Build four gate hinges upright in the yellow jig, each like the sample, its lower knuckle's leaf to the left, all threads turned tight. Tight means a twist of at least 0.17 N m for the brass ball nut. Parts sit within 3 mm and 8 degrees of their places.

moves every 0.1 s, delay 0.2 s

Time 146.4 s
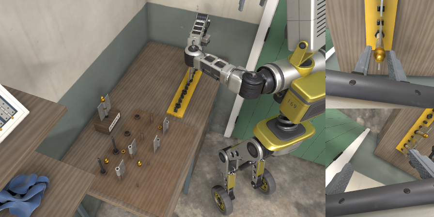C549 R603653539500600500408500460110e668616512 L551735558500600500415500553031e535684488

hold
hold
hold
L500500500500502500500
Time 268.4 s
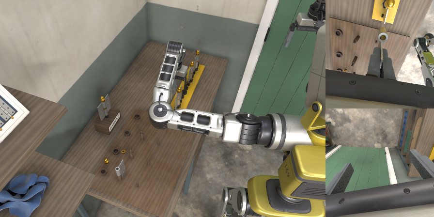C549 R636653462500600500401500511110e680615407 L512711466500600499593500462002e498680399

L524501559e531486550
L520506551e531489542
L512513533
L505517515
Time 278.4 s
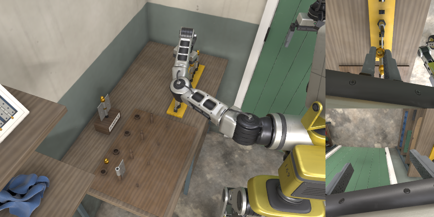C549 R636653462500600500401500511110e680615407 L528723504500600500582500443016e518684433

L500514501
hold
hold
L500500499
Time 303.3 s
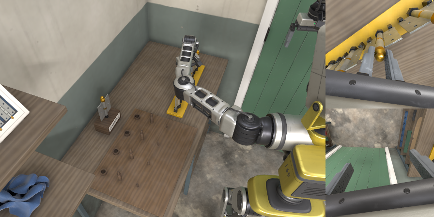C549 R636653462500600500401500511110e680614406 L531734507500600500404500472021e521684436

hold
hold
L500500500
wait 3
L500500500500500500510
hold
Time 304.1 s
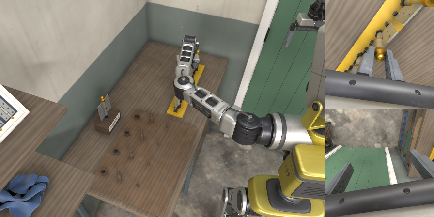C549 R636653462500600500401500511110e680614406 L531734507500600500400500492021e521684436

hold
hold
L500501500500491500500
L500502500500469500500
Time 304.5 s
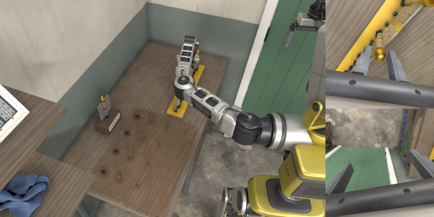C549 R636653462500600500401500511110e680614406 L531734507500600500400500492031e521684436

L500502500500450500500
L500501500500442500500
L500500500501441500500
L500500500501441500500
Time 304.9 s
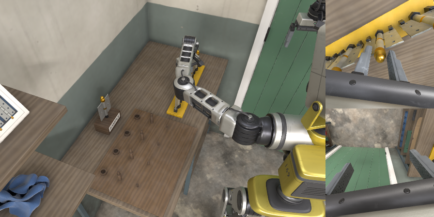C549 R636653462500600500401500511110e680614406 L531735507500600500417500444031e521684436

L499500500500440499500
L499500500500440499500
L500500500500441500500
L500500500500441500500
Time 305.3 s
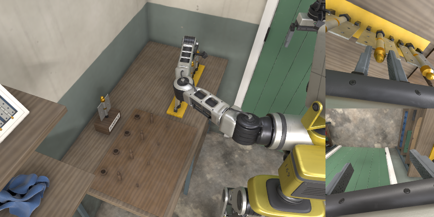C549 R636653462500600500401500511110e680614406 L530735507500600500492500400031e521685436

L501500500500441500500
L500500500500441500500
L500500500500441500500
L500500500500441499500
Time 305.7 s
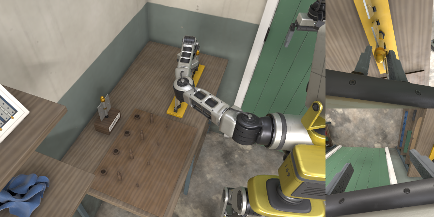C549 R636653462500600500401500511110e680614406 L531735507500600500572500430031e521686436

L500500500500441499500
L500500500500441500500
L500500500500441500500
L500500500500441500500
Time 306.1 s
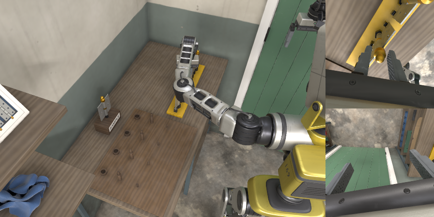C549 R636653462500600500401500511110e680614406 L530735507500600501599499511031e521686436

L500500500499440500500
L500500500499441500500
L500500500500441500500
L500500500500441500500
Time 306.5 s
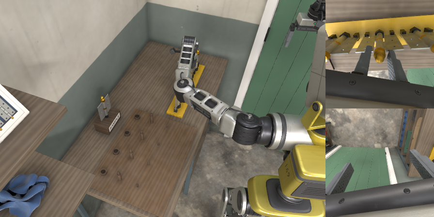C549 R636653462500600500401500511110e680614406 L530735507500600500554500584031e522687436

L500500500500441500500
L501500500500441500500
L500500500500441500500
L500500500500441500500
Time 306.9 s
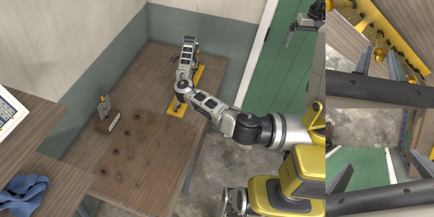C549 R636653462500600500401500511110e680614406 L530735507500600500470500595031e522688436

L500499500500449500500
L500499500500472499500
hold
L500501500500499500500
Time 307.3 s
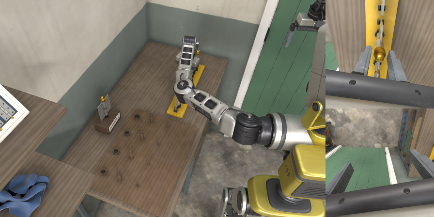C549 R636653462500600500401500511110e680614406 L531734507500600500412500547031e522689436

hold
L500500500
L500500500500501500469
hold
hold
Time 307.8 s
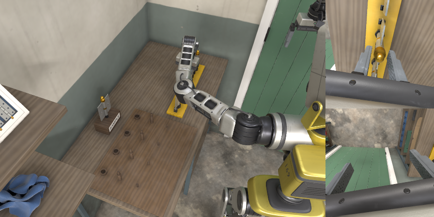C549 R636653462500600500401500511110e680614406 L531735507500600500411500545031e522689436

hold
hold
hold
L500500500500509500500
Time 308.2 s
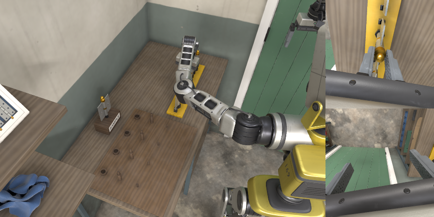C549 R636653462500600500401500511110e680614406 L531735507500600500411500545021e522689436

L500500500500531500500
L500500500500550500500
L499500500500558500500
L499500500500559500500
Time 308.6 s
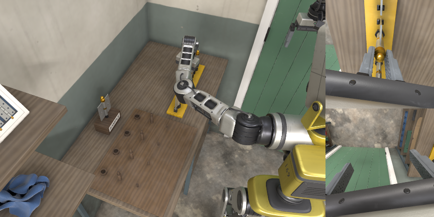C549 R636653462500600500401500511110e680614406 L531735507500600500422500562020e522689436

L500500500500559500500
L500500500501559501500
L500500500501560501500
L500500500500560500500
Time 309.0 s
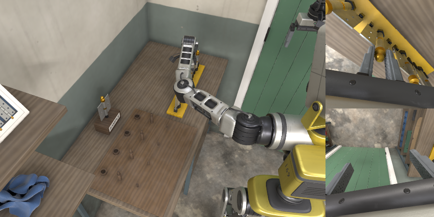C549 R636653462500600500401500511110e680614406 L531735507501600500497500600020e522688436

L500500500500559500500
L500500500501559500500
L500500500501559500500
L500500501500559500500
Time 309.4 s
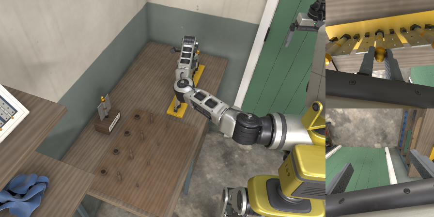C549 R636653462500600500401500511110e680614406 L531735507500600500576500565020e522687436

L500500501500559500500
L500500500501560500500
L500500500501560500500
L500500501501559500500
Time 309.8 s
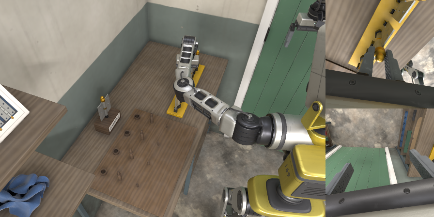C549 R636653462500600500401500511110e680614406 L530735507500600500599500483020e522686436

L500500501500559500500
L500500501500559500500
L500500500501559500500
L500500500501559500500
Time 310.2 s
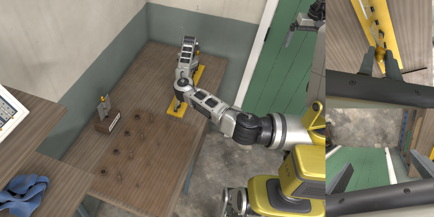C549 R636653462500600500401500511110e680614406 L530735507500600500549500413020e521686436

L500500500501559500500
L500500501500560500500
L500500501500560500500
L500500500501559500500
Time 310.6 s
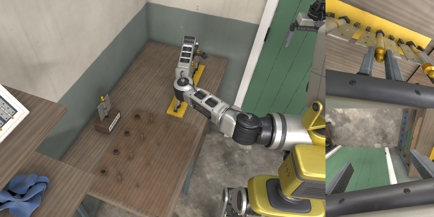C549 R636653462500600500401500511110e680614406 L530735507500600500464500407020e521685436

L500500500501559500500
L500500500500550500500
L501500500500527500500
L500500500500508500500
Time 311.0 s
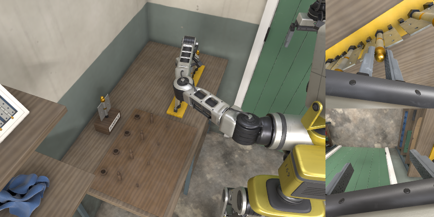C549 R636653462500600500401500511110e680614406 L530735507500600500405500469020e521685436

L500500500
hold
L500500500500500500510
hold
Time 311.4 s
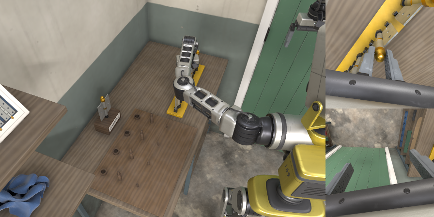C549 R636653462500600500401500511110e680614406 L530735507500600500400500492020e521685436

hold
hold
L500500500500491500500
L500500500500468500500
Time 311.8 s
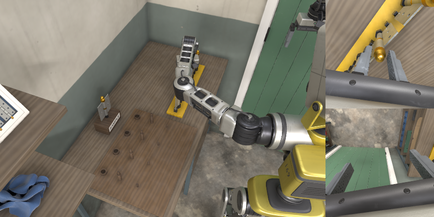C549 R636653462500600500401500511110e680614406 L530735507500600500400500492030e521685436

L500500500500449500500
L500500500500442500500
L500500500500441500500
L500500500500441500500
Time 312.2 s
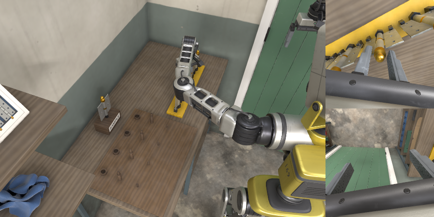C549 R636653462500600500401500511110e680614406 L530735507500600500418500443030e521685436

L500500500500441500500
L500500500500441500500
L500500500500441500500
L500500500500441500500
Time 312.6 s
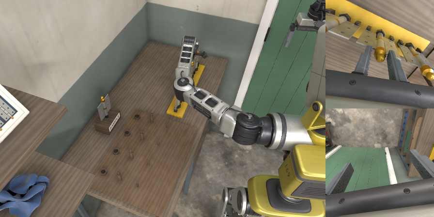C549 R636653462500600500401500511110e680614406 L530735507500600500492500400030e521686436

L500500500500441500500
L500500500500441500500e499498498
L500500500500440500500
L500500500500440500500
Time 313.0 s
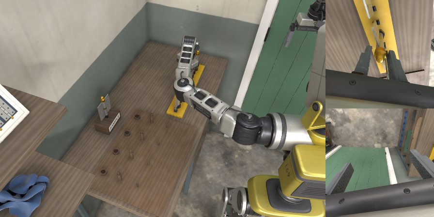C549 R636653462500600500401500511110e680614406 L530735507500600500572500430030e521686436

L500500500500441500500
L500500500500441500500
L501500500500441500500
L501500500500441500500
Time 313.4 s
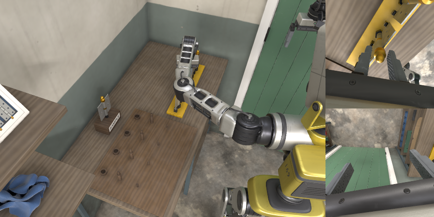C549 R636653462500600500401500511110e680614406 L530735507500600500599500511030e521686436

L500500500500441500500
L500500500500441500500
L500500500500441500500
L500500500500441500500
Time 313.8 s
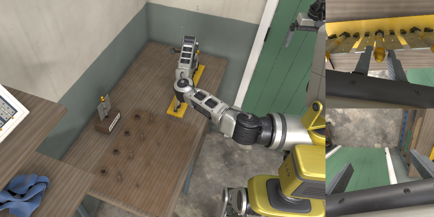C549 R636653462500600500401500511110e680614406 L530735507500600500554500584030e521687436

L500500500500441500500
L500500500500441500500
L500500500500440500500
L500500500500440499500
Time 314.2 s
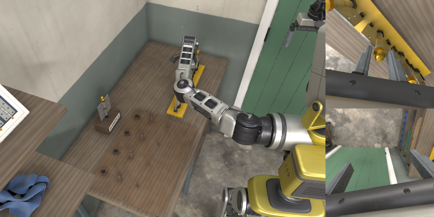C549 R636653462500600500401500511110e680614406 L530735507500600500470500595030e522688436

L500500500500450499500
L500500500500473500500
hold
L500500500500499500500
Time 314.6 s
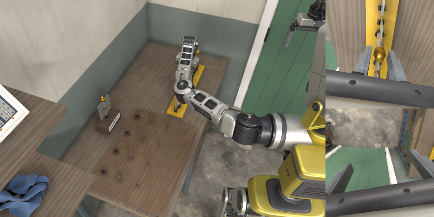C549 R636653462500600500401500511110e680614406 L530735507500600501412500547030e522689436

hold
hold
L500500500500500500469
hold
hold
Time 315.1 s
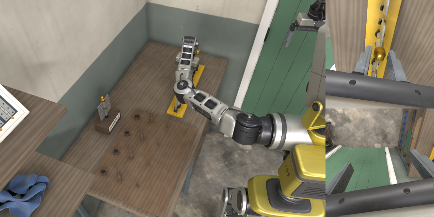C549 R636653462500600500401500511110e680614406 L530735507500600501410500544028e522689436

hold
L500500500500510500500
L500500500500532500500
L500500500500551500500
L500500500500558500500
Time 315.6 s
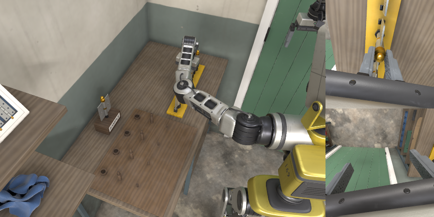C549 R636653462500600500401500511110e680614406 L531735507500600501413500549020e522689436

L500500500500559501500
L500500500500559501500
L499500500500559500500
L499500500500559500500
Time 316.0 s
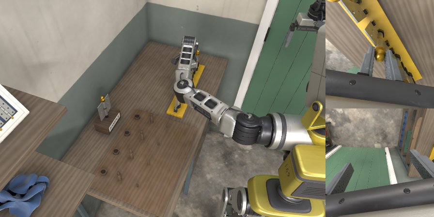C549 R636653462500600500401500511110e680614406 L531735507500600500476500597020e522688436

L500500500501559501500
L500500500501560501500
L500500500500560500500
L500500501500559500500
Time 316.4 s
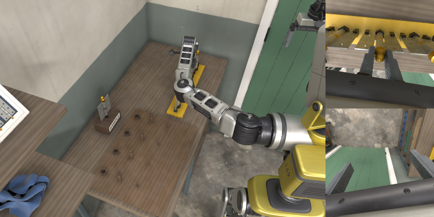C549 R636653462500600500401500511110e680614406 L531735507500600500559500581020e521687436

L500500501500559500500
L500500500500559500500
L500500500501559500500
L500500500501560500500
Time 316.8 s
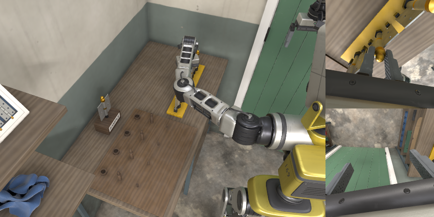C549 R636653462500600500401500511110e680614406 L530735507500600500600500505020e521686436

L500500501500560500500
L500500501500559500500
L500500500501559500500
L500500500501559500500
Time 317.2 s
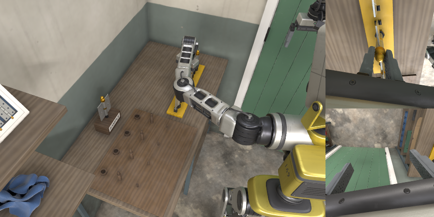C549 R636653462500600500401500511110e680614406 L530735507500600500567500426020e521686436

L500500501501559500500
L500500501501559500500
L500500501501560500500
L500500501501560500500
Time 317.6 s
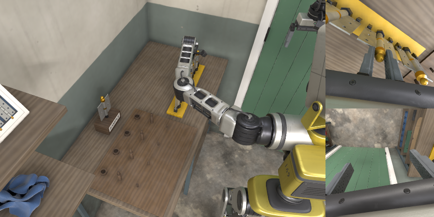C549 R636653462500600500401500511110e680614406 L530735507500600500486500401020e521685436

L500500501501559500500
L500501500501559500500
L500500500500550500500
L500500500500528500500
